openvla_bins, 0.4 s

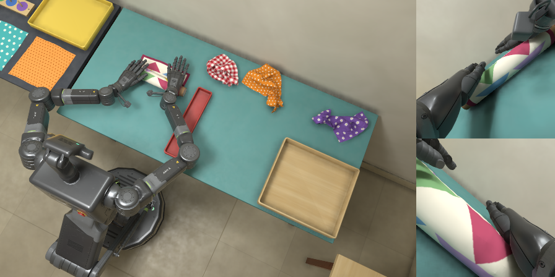R -167 -327 1789, 11 -25 96, 19 -95 -26, 29, tips 53 104 74, 27 143 97, 4 154 102, -17 145 98, -40 123 85. L -359 -307 1767, 31 -15 94, -51 80 30, 29, tips 55 -104 74, 27 -143 96, 4 -153 102, -18 -145 98, -40 -123 85. Base. Camera 1626, 1 -28 -96

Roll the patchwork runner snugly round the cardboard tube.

128 128 128 128 128 128 78 129 127 129 128 128 128 128 128 128 128 128 128 128 128 128 124 139 132 130 128 128 80 128 128 128 128 128 128 128 128 128 128 128 128 128 128 128 128 128 128
